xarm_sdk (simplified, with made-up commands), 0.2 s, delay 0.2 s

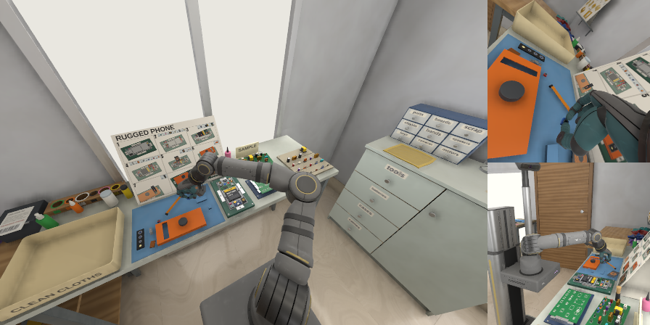R 502 126 893, 0 0 -100, 59 81 0, 1, tips 15 29 90, 16 49 91, 5 37 58. Base. Camera 16 119 1431, 69 -35 -63, -46 -89 0
arm.set_servo_cartesian([502.0, 125.6, 892.6, -179.9, 0.2, 144.0])
arm.set_gripper_position(15)
arm.move_thumb(14.6, 28.6, 90.1)
arm.move_index(15.8, 48.6, 91.3)
arm.move_middle(4.9, 36.6, 57.8)
base.move(0.0, 0.0, 0.0)

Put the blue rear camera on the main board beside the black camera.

arm.set_servo_cartesian([513.4, 52.6, 892.8, -180.1, 0.1, 122.0])
arm.set_gripper_position(0)
arm.move_thumb(15.2, 31.2, 88.8)
arm.move_index(16.1, 46.3, 90.2)
arm.move_middle(4.9, 36.6, 57.7)
base.move(0.0, 0.1, 0.0)
